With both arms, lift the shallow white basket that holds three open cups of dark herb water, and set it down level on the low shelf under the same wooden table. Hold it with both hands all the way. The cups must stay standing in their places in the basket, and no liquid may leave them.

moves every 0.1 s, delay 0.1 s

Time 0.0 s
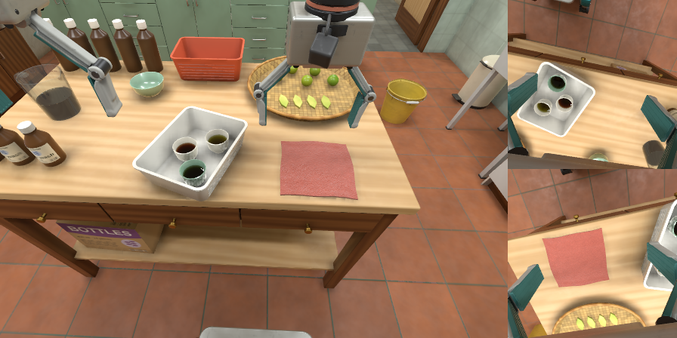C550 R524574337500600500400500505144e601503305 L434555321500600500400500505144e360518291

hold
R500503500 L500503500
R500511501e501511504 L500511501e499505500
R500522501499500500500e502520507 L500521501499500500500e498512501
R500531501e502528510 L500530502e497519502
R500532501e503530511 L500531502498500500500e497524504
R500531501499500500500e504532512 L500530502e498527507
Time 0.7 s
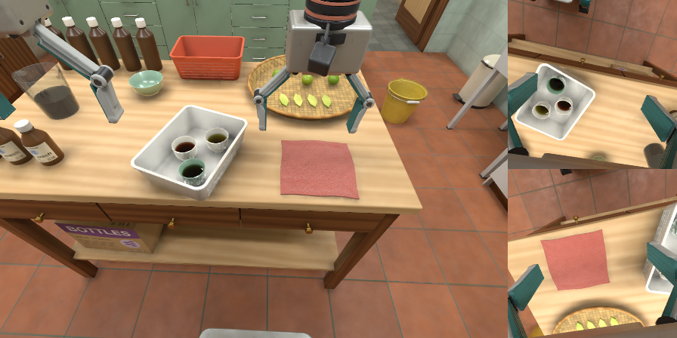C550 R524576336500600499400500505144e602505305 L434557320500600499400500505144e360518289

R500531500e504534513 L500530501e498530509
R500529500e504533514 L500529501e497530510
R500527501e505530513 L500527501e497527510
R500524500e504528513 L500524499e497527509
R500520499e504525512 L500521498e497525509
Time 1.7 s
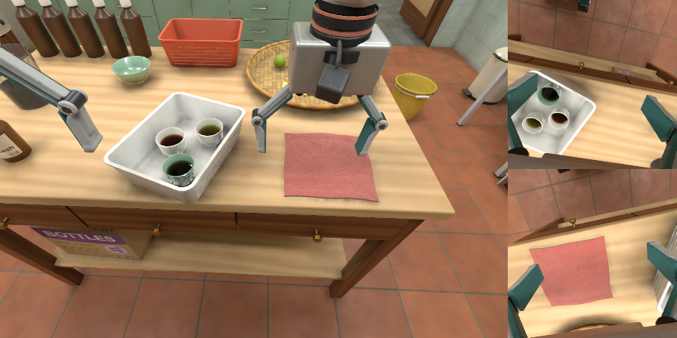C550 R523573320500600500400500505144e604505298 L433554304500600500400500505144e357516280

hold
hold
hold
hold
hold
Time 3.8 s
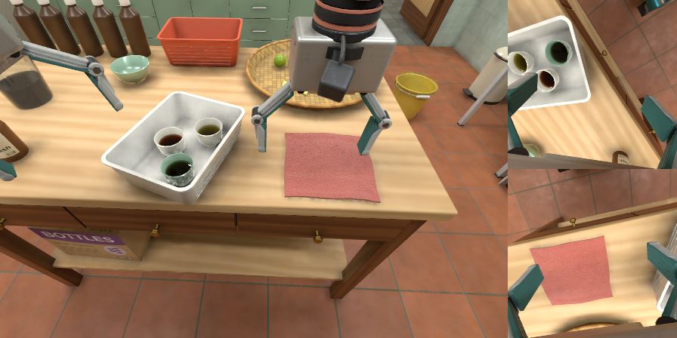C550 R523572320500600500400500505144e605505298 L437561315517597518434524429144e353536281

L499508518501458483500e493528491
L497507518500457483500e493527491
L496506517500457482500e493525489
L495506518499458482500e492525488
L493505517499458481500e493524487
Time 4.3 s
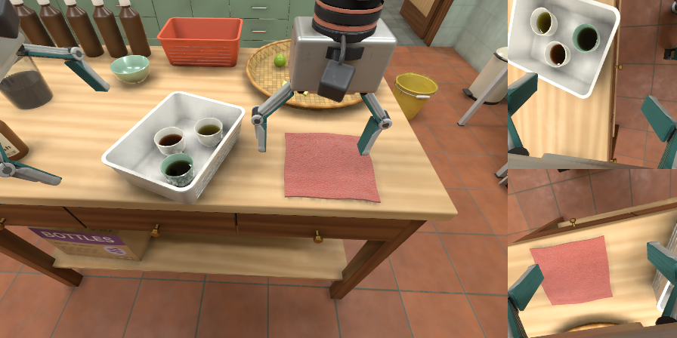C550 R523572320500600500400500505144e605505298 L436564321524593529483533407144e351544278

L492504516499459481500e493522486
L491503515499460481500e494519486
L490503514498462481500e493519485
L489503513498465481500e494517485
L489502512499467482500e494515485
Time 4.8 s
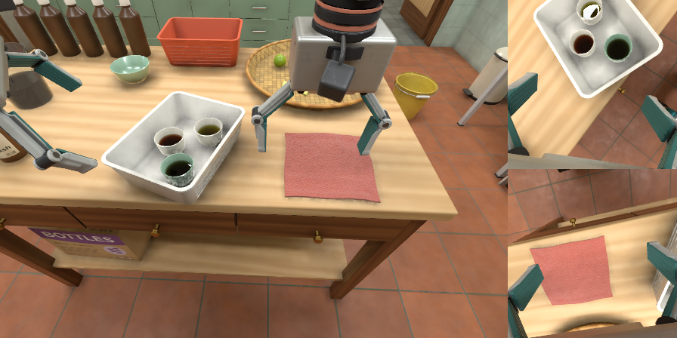C550 R523572320500600500400500505144e605505298 L433566328528586543548527416144e348554271

L489501511499469483500e495513486
L490500510499472484500e496511487
L490500508499475485500e497509488
L490500507499478487500
L491500506500481489500
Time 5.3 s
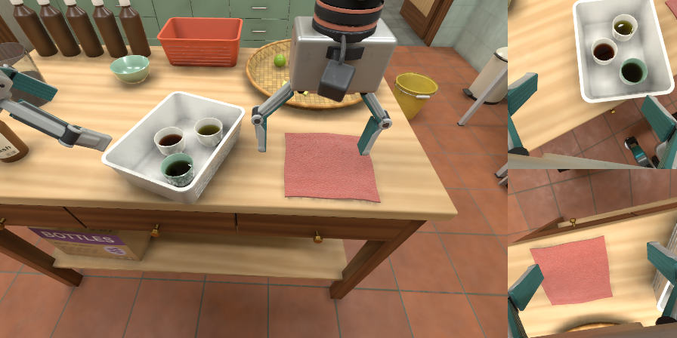C550 R523572320500600500400500505144e605505298 L429566332528580553581510442144e346559266

L493499505500484491500
L494499504500487492500
L496500503500490494500
hold
L499500501500497498500
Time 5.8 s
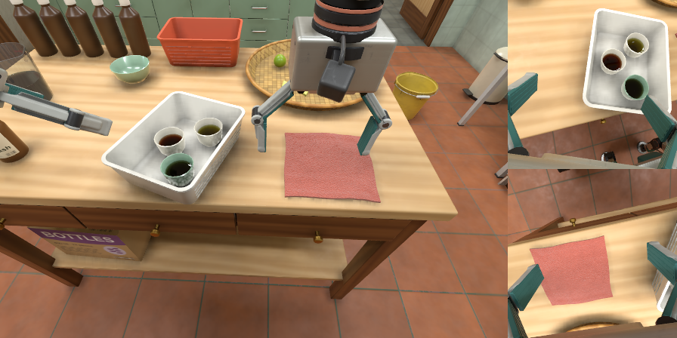C550 R523572320500600500400500505144e605505298 L426566334526577558591500459144e345560264

hold
hold
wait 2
R499500499
R497501498499501501500
R495501497497502502500
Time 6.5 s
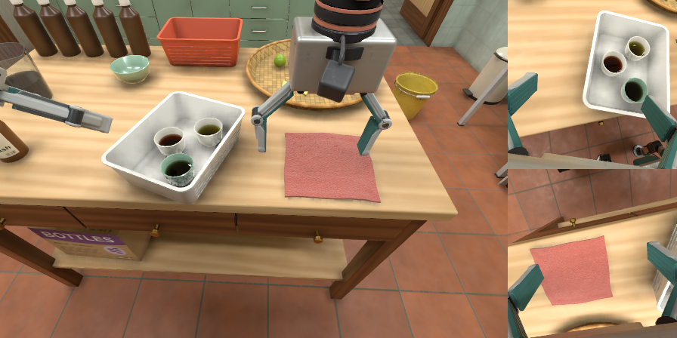C550 R523572320500600500400500505144e604505298 L426566334526577558592499461144e345560264

R493501495496502504500e501503501
R491501494495503505500e501503501
R488501492494504507500e502504501
R486500490492505508500e502504501
R483500489490507509500e503507502
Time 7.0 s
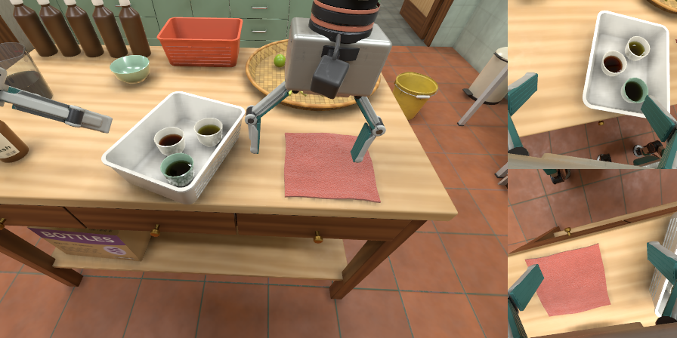C550 R519573317493599493401493510144e605506299 L426566334526577558592499461144e345560264

R481498488489508510500e503507502
R477496487488509511500e504510503
R475494486486510513500e504511503
R473492486485511514500e504513504
R471489487483513515500e505513503
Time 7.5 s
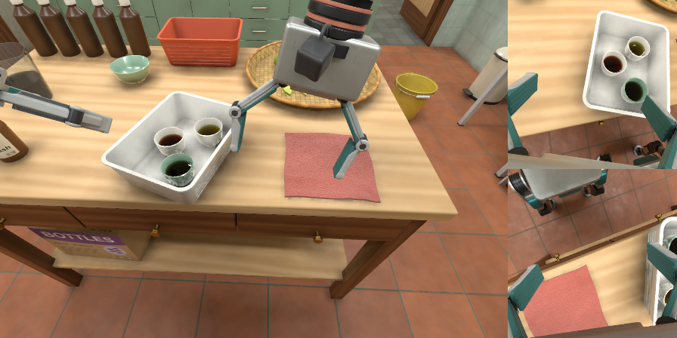C550 R511572312478596480404483522144e605509299 L426566334526577558592499461144e345560264

R469486488481514515500e504514504
R466481490480516516500e504515504
R465477492478517517500e505516504
R464472495476519518500e505517504
R464468499474520518500e507518503
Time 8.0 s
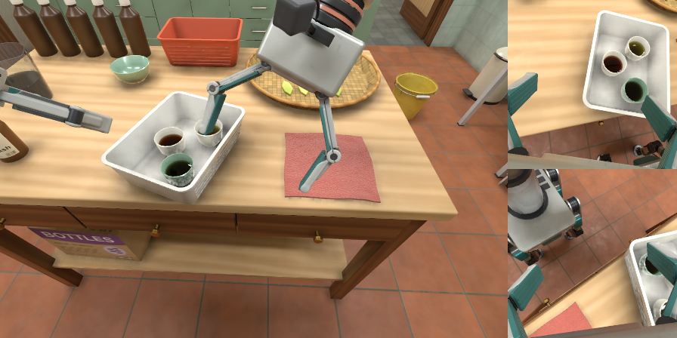C550 R497564308451579462418473550144e607515301 L426566334526577558592499461144e345560264

R464463505472521518500e506519503
R466459512470523519500e506519503
R468455519468524519500e506520503
R471453527466526519500e508522502
R475451537464526518500e508523502
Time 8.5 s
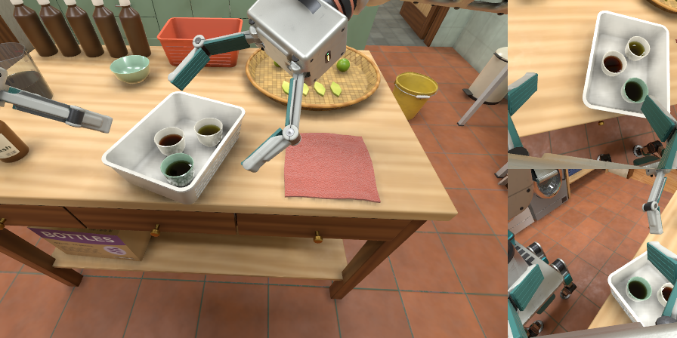C550 R483548312423546457444482581144e609522302 L426566334526577558592499461144e345560264

R480450546462527518500e507523502
R486451555460528518500e507524502
R493455565458528518500e508524501
R501459574456528518500e508525500
R509466582453528518500e508525500
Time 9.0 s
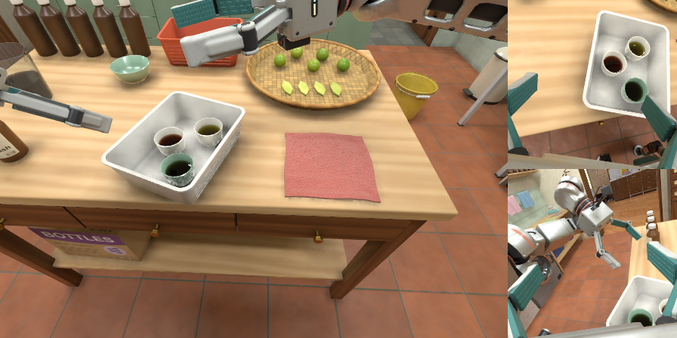C550 R478529334403506476478523595144e611530303 L426566334526577558592499461144e345560264

R517475589451528518500e508526499
R524485593449528518500e508526499
R529495595448527518500e506526499
R529505593447525518500e502525500
R521513585447523517500e494523504
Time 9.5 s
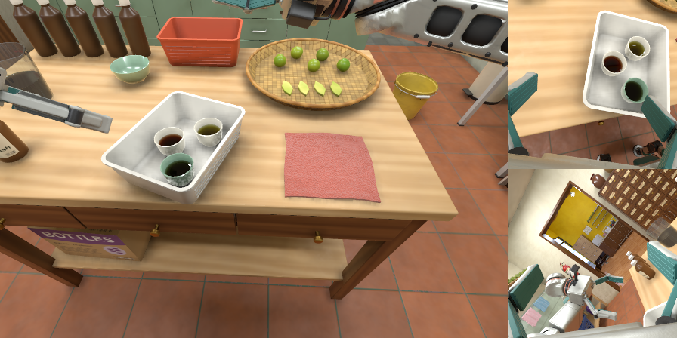C550 R486523369404480518496577563144e614539303 L426566334526577558592499461144e345560264

R504520573446519516500e484521508
R482524557446515515500e472518513
R462526540447512512500
R452526526451510508500
R454523517458510501500
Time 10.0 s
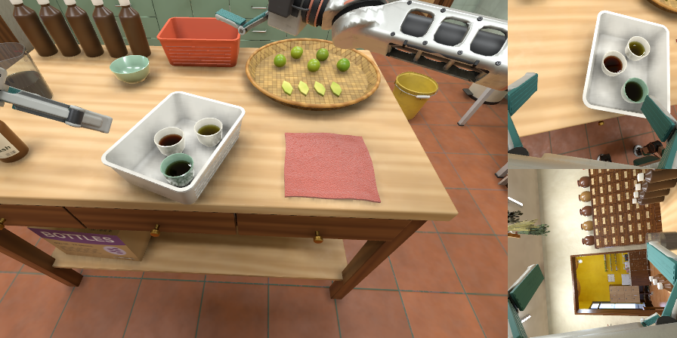C550 R483530391413486548486599505144e607543306 L426566334526577558592499461144e345560264

R467519515468511494500e464499511
R485513517478513487500e472493508
R503508519486513482500e480489505
R517504520491513478500e485482503
R525500518494512476500e489478501
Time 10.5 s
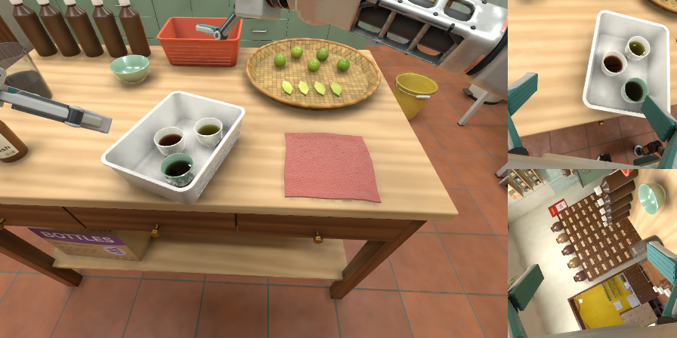C550 R475536399424518563497595469144e593540311 L426566334526577558592499461144e345560263

R529499514494511475500e490477500
R531498509494509475500e490477500
R532500505493508475500e490478500
R532502500492506476500e490479500
R532510496489503477500e489483500
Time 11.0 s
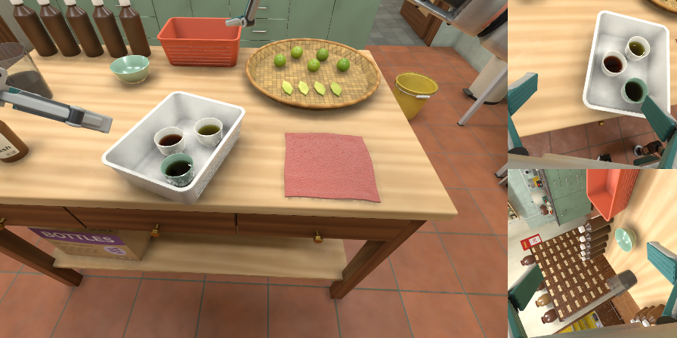C550 R485536403441543568521590461144e590534311 L426566334526577558592499461144e345560264

R530520492486499478500e488488501
R526531486482495480500e487494501
R522538480478491483500e486500502
R517541475477488486500e486504503
R512540471476485489500
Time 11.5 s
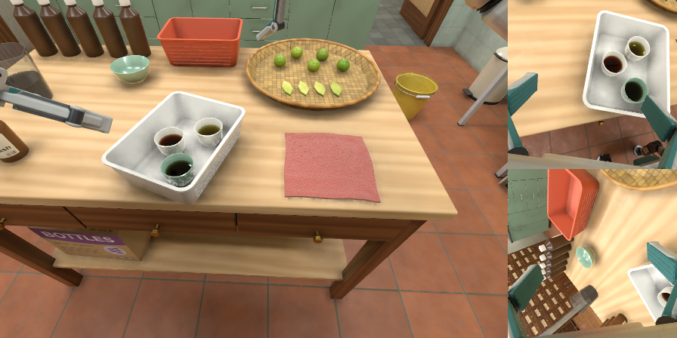C550 R496546399454571554545571445144e586530311 L426566334526577558592499461144e345560264

R509537468478483492500
R506532467479482495500
R505527467481481497500
R503521468483481499500
R503517470485481501500
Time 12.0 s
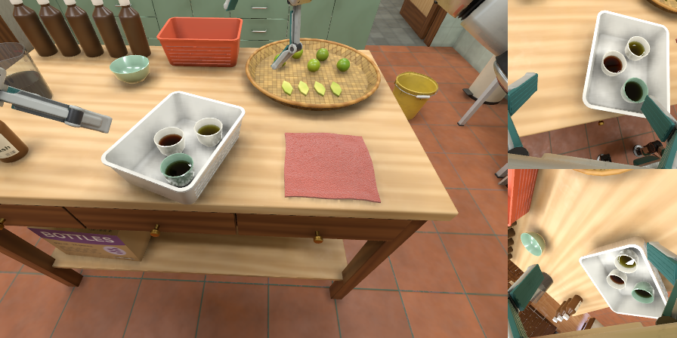C550 R500560385452586517566548442144e580533312 L426566334526577558592499461144e345560264

R502514471486481502500
R502511473488481503500
R502508476490482504500
R501505478491484504500
R501504480492485505500
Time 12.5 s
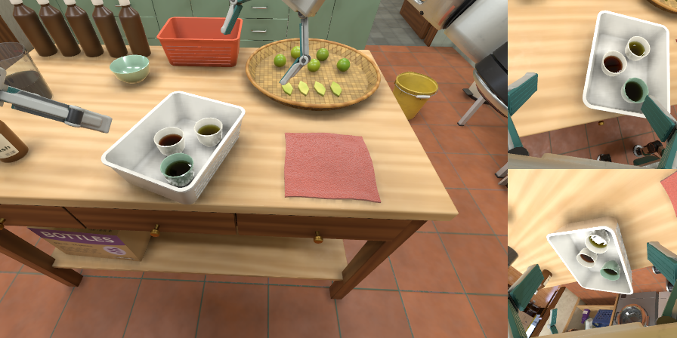C550 R500564374448585491577542452144e577536313 L426566334526577558592499461144e345560264

R501503483494487505500
R502503485495488505500
R502502488496490504500
R501500490497492504500
R500500492497493503500
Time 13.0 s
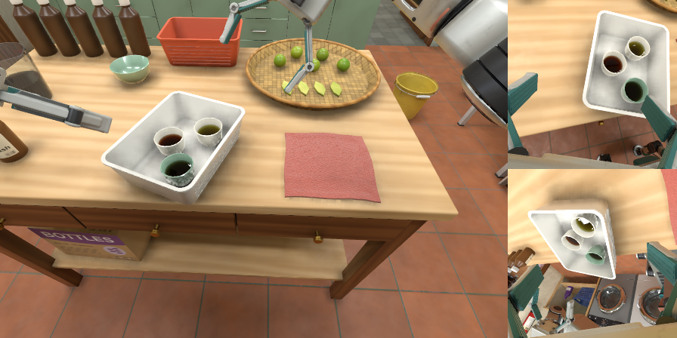C550 R501565369445580477581544462144e575538313 L426566334526577558592499461144e345560264

R500501494498495502500
R500501496
R500500498499498501500
hold
hold
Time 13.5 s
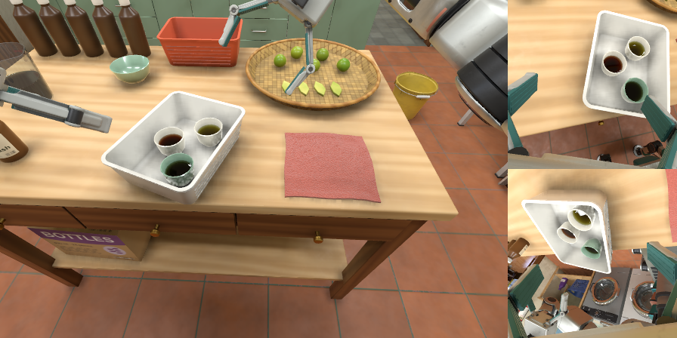C550 R501565367444578472582546465144e573538313 L426566334526577558592499461144e345560264

hold
hold
R500505499500500500460 L500504501500500500460
R499511499501500500460 L499510501500500500460
R498522498501500500460e506521500 L499521502499500500460
R497532498501501500460 L499531503498500499460
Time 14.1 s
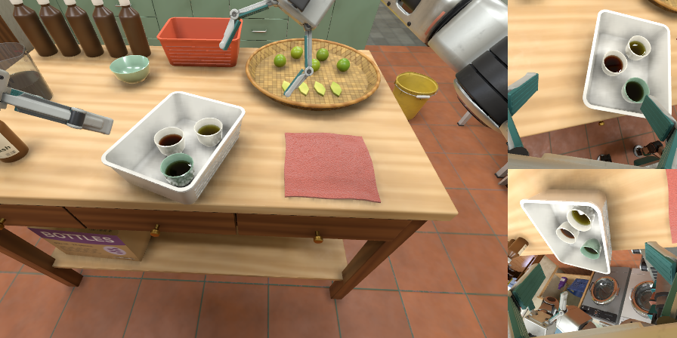C550 R501568367445579473582546465119e574540313 L426568334526577558592499461125e345561262

R495538497500501500460 L500538505498500499460
R494541497500501500460 L501540505499500499460
R494534497500500500460 L502534505499500499460
R496525498500500500467 L502525503500500500463
R498514499 L501514502500500500500
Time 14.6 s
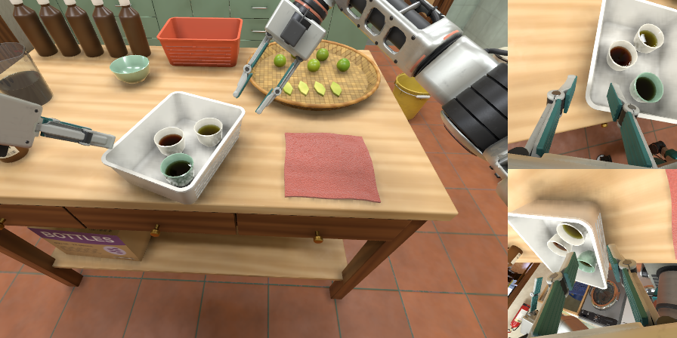C550 R499582366444579473582546465030e576551313 L426582336527578556592497461031e344566257

hold
hold
hold
hold
R498503498501500500500 L501503501
R496506497 L502506503
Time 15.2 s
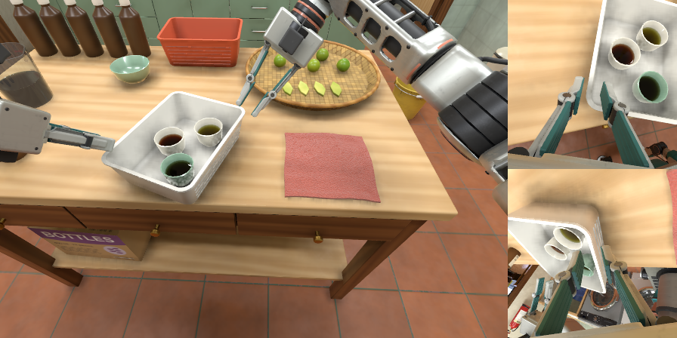C550 R498583366444579473582546465028e576552313 L426584336527578557592497461028e344567257

R492512495 L505512508
R488517494501501500500 L507517512500500499500
R485521493 L507521515
R485522492 L508522515
R486520493501500500500 L507521515
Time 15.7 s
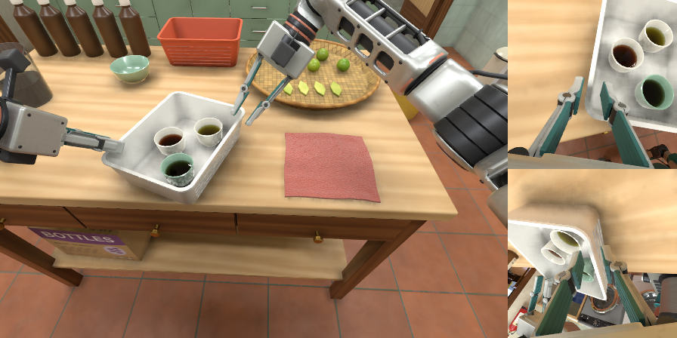C550 R495589364444579475581546465028e576556312 L428589340527578556592496461028e346570259

R487518494 L507518513
R489515495 L505515511
R492511496 L504511508
R495507497 L502507505
hold
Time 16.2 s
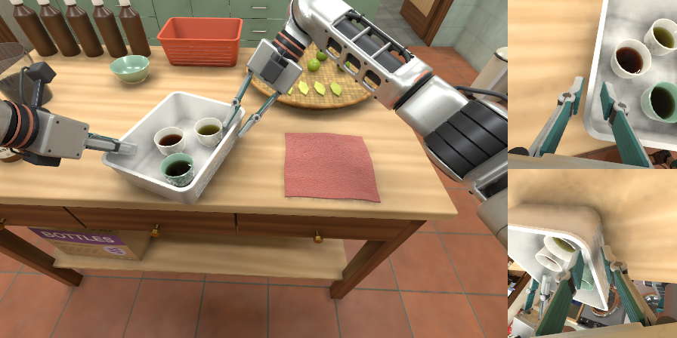C550 R490596361444579475582546465028e575562311 L430596345527578556592496461028e349576262

hold
hold
L500500500500500500473
hold
hold
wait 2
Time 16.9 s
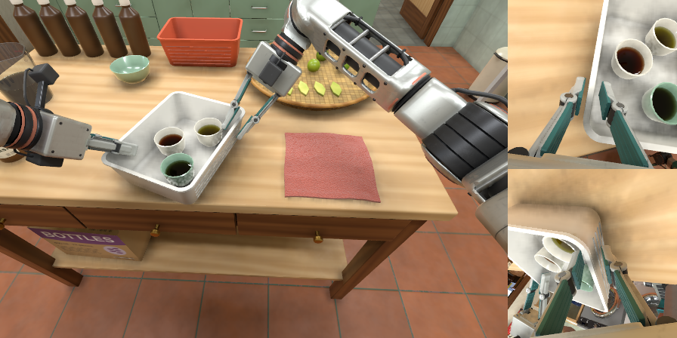C550 R490596361444579475582547466028e575562311 L430596345527578556592496461014e349576262

hold
hold
hold
L500501500
hold
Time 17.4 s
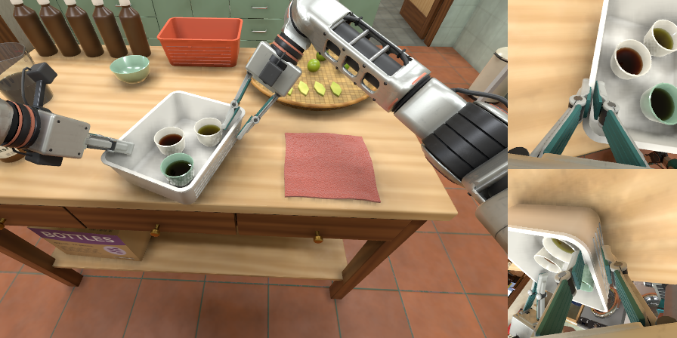C550 R490596361444579475582546466028e575562311 L431596345529578556592494461005e349576261

R500500501500500500472
hold
hold
hold
R499499500
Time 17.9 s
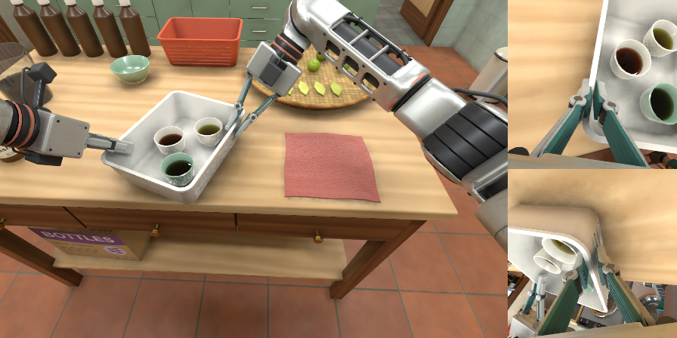C550 R490596362445580475582546465012e574562311 L431596345529578556592494461004e349576261

hold
hold
hold
R499495499 L499499500
R499490498501500502500 L499494500
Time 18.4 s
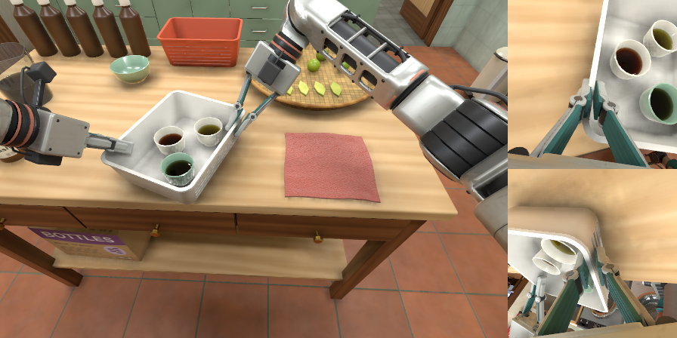C550 R490596361446580474582544465011e574561311 L431596345529578556592493461004e349576261

R497482494501502502500 L497486498501502503500
R495474487501503503500 L493479494501504503500
R491469474500506503500 L488476488500507503500e490482491
R488467461499510504500 L483477482499511502500
R485472449499513503500 L479482477498514502500
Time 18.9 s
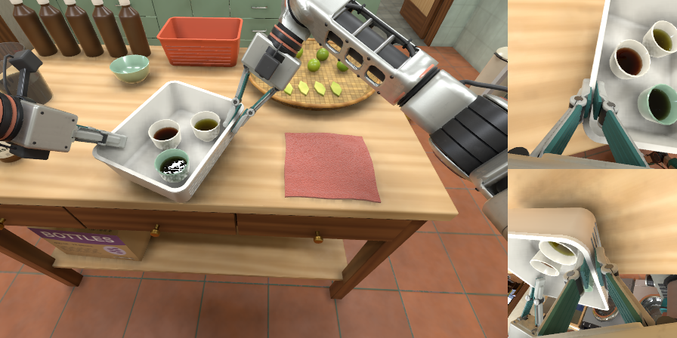C550 R488589357446582479581544462010e580560311 L428588343532576557590495457004e346571258

R482478442499515504500 L476488474498516502500
R481485441499515504500 L477492473499515502500e483473459
R481489443499514504500 L479495473499515503500e489488465
R481492443499513503500 L480497472499514503500e496506470
R479493441499513503500 L479499470499514503500e500515472
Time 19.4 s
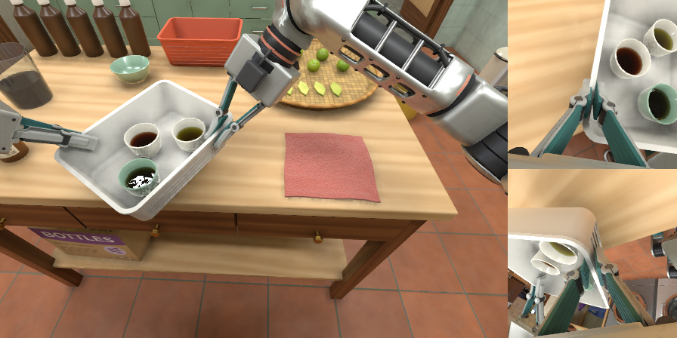C550 R481583335443582491572544446010e590561309 L420583334543576549579494439004e340565242

R477494438499513503500 L478500466499513502500e502520469
R476495436500512504500 L478501463499513502500e504523470
R475498436500511504500 L478503461499512502500
R475500436500511504500 L479504459499511502500
R475502436500510503500 L478506456500510503500
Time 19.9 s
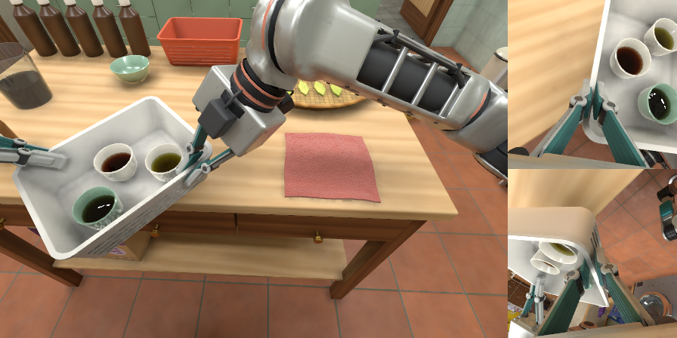C550 R472582310442582500561543434010e588558310 L411582321551576540567494426004e342576230

R475505436501509503500 L478509454500509502500
R474510438501508503500 L477514453500507502500
R473515440501507504500 L476519452499506502500
R474520443501505504500e457510499 L476523452499504503500
R474524446e456517497 L475527452499503503500
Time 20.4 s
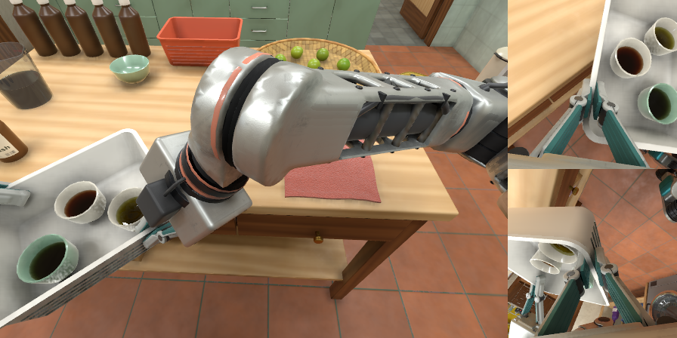C550 R462586286443582507553544427009e573553312 L403586303555576535558496418004e349586212

R476528453e460524494 L475530454500500503500
R477532461502498504500e467528492 L475534456499498502500
R479536470502495504500 L475538459499495502500
R480540479502492504500 L475542461499491503500
R481545488501489504500 L474546463499488503500
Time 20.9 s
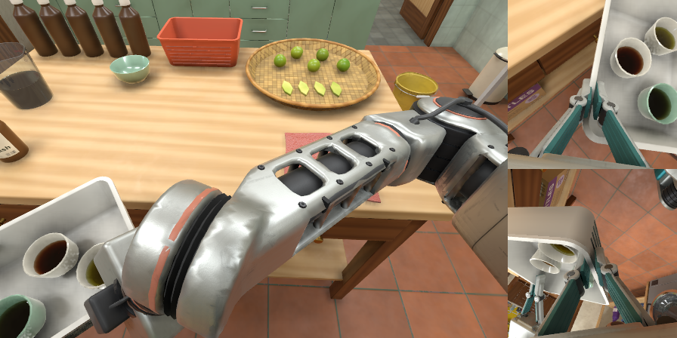C550 R452599269441581507553545428009e559564310 L393599287554577535558497419004e362593189

R480551497501486504500 L474551465499485503500
R480555505501485504500 L474555469499483503500e560513450
R480558512502484504500 L475558474499483503500e559514459
R479560516502485504500 L476560480499484502500e554515471
R479560520502486504500 L477561487499485502500e546515482
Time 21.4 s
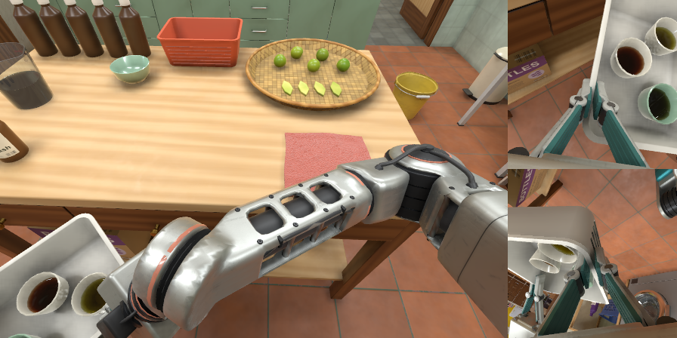C550 R444620269440580494566545440009e561580304 L383619274544577546574498432004e385598170

R480559523502488504500 L479561494499487502500e537516492
R481557525501491504500 L482559500499489502500e530518500
R485555525501494504500 L486557507499492502500e520519509
R491552524 L491555514e510518514
R497548522501501503500 L497552520499499501500e502518519
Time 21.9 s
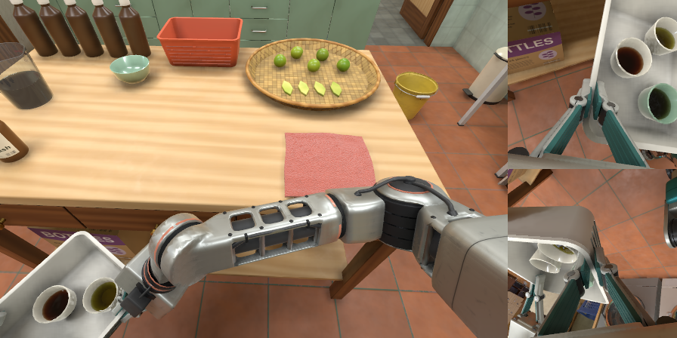C550 R436644278441579485574546451009e559590299 L375642273536577552583499445004e397605169

R503544519501503503500 L502548523498502501500e497518522
R507541517501506503500 L506545526498505501500e493518526
R511541516501507503500 L509543529498506501500
R513540516501509502500 L512543532499508501500
R515540516501510502500 L514543534499509501500
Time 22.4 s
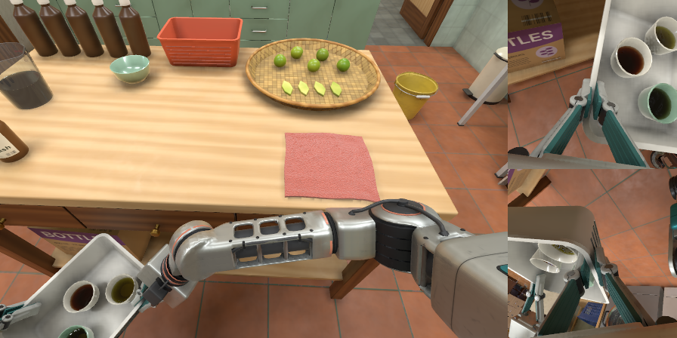C550 R438662285440579487572546448009e561599294 L376661283538578550581498441004e395613179

R516539515501511502500 L516542535499509501500e489517536
R518538514501511502500 L518541535499510501500e490517538
R518537513501512502500 L519540536499511501500e490517540
R519537513501512502500 L520539536499511501500e491516542
R517533511501511503500 L519536534499511501500
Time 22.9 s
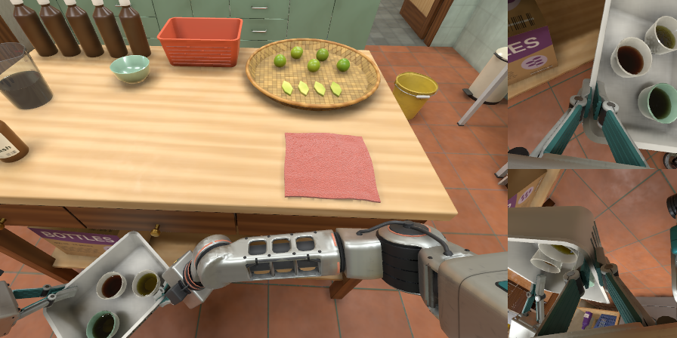C550 R444677291440580495566546440009e565605289 L382676295544578545573498432004e392618191

R515528510501510503500 L517530530499509501500
R512521507501508503500 L514524524499507501500
R509515506501507502500 L511518518500505501500
R507510504501505502500 L508512512500504501500
hold
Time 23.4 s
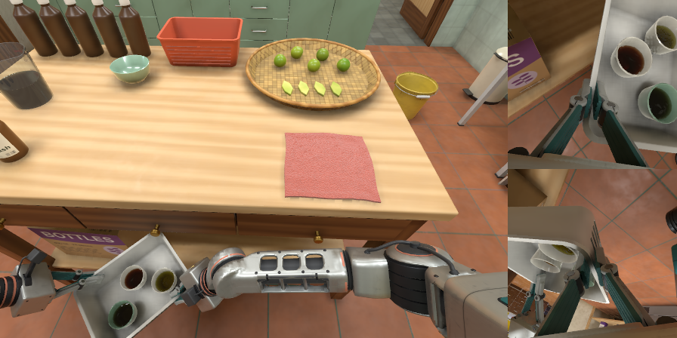C550 R450689294440580503558546432009e569612282 L389688307550578539564498423004e389622205

hold
L500501501
hold
hold
hold
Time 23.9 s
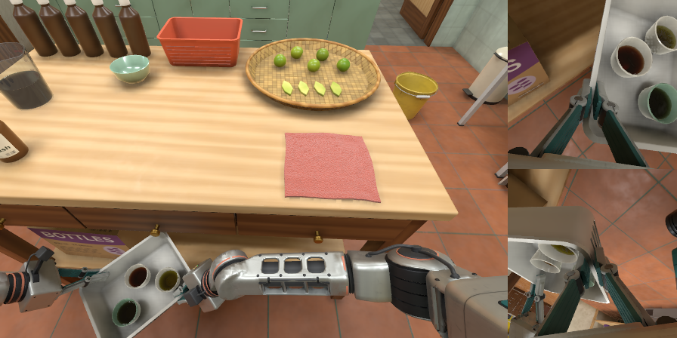C550 R450690294440580503557545431009e569612282 L390689308550578538563498422004e389623206

hold
hold
hold
hold
hold
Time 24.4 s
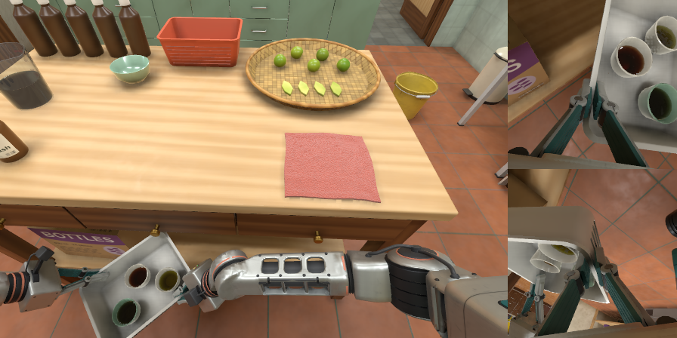C550 R450690294440580503557545431009e569612282 L390689308550578538563498422003e388623206

hold
hold
hold
hold
hold
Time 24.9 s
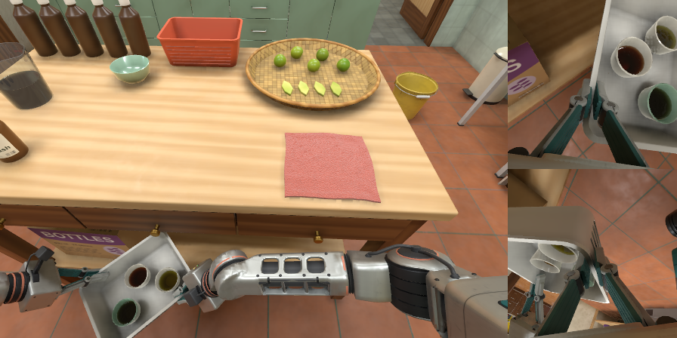C550 R450690294440580503557545431009e569612282 L390689308550578538563498422003e388623206

hold
hold
hold
hold
hold
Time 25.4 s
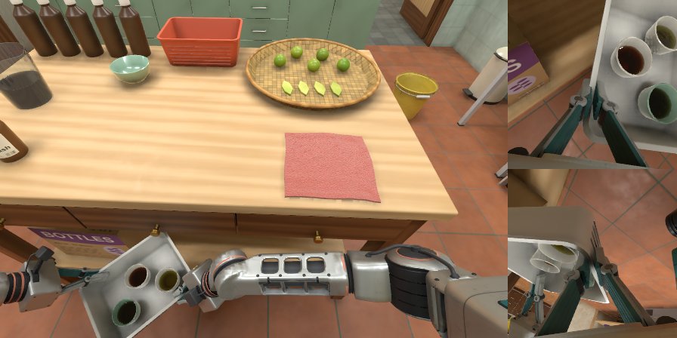C550 R450690294440580503557545431009e569612282 L390689308550578538563498422003e388623206

hold
hold
hold
hold
hold
